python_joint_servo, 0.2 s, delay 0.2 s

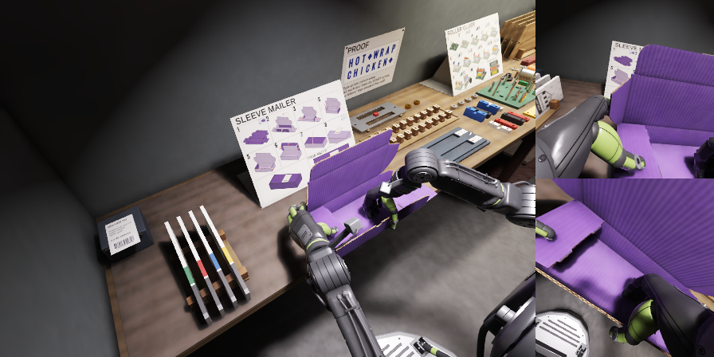R joints 23 17 -42 109 19 -99 46, 396 -65 833, -32 5 -94, 95 3 -32, 59, tips 15 8 124, 20 82 125, 4 82 124, -13 81 121, -27 83 109. L joints -8 11 -6 118 29 -41 34, 464 117 898, 37 -69 -62, -93 -29 -23, 93, tips 18 6 124, 20 -102 125, 4 -103 125, -13 -104 121, -28 -101 104. Torso joints 467. Base. Camera 117 441 1495, 64 -34 -69, -52 -85 -7
right.servo_j([0.404, 0.290, -0.726, 1.907, 0.324, -1.728, 0.805])
right.gripper.move(0.059)
right.move_thumb(0.015, 0.008, 0.124)
right.move_index(0.020, 0.082, 0.125)
right.move_middle(0.004, 0.082, 0.124)
right.move_ring(-0.013, 0.081, 0.121)
right.move_little(-0.027, 0.083, 0.109)
left.servo_j([-0.144, 0.190, -0.098, 2.052, 0.512, -0.721, 0.593])
left.gripper.move(0.093)
left.move_thumb(0.018, 0.006, 0.124)
left.move_index(0.020, -0.102, 0.125)
left.move_middle(0.004, -0.103, 0.125)
left.move_ring(-0.013, -0.104, 0.121)
left.move_little(-0.028, -0.101, 0.104)
torso.move(0.467)
base.move(0.000, 0.000, 0.000)

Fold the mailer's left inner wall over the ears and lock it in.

right.servo_j([0.396, 0.288, -0.729, 1.880, 0.337, -1.725, 0.800])
right.gripper.move(0.061)
right.move_thumb(0.015, 0.009, 0.124)
right.move_index(0.021, 0.086, 0.126)
right.move_middle(0.004, 0.085, 0.125)
left.servo_j([-0.147, 0.182, -0.106, 2.052, 0.497, -0.714, 0.586])
left.move_thumb(0.014, 0.005, 0.124)
left.move_index(0.022, -0.103, 0.125)
left.move_ring(-0.012, -0.104, 0.121)
left.move_little(-0.029, -0.103, 0.103)
